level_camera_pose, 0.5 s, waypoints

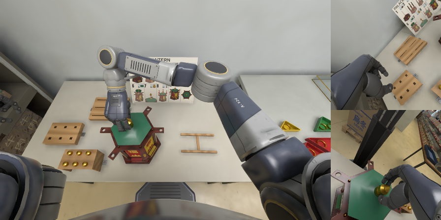R -147 460 239, 0 100 -1, -1 -1 -100, 30, tips 15 24 125, 24 69 125, 6 69 125, -10 40 66, -21 39 59. L -558 416 242, -1 100 0, -26 0 -96, 11, tips 15 -28 125, 15 -66 126, 6 -43 74, -10 -40 66, -21 -39 60. Base. Head 0 57. Camera 749, 0 84 54, 100 0 0
R463615310500600499499499400030t500500500i500500500m500500500r500500500l500500500 L360604310499600500474500404011t500500500i500500500m500500500r500500500l500500500 B500500500 E500500

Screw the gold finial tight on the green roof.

R464615310500600500505500400029t500503500i500498500m500498500l500500499 L361604310499600500474500404011 E501499
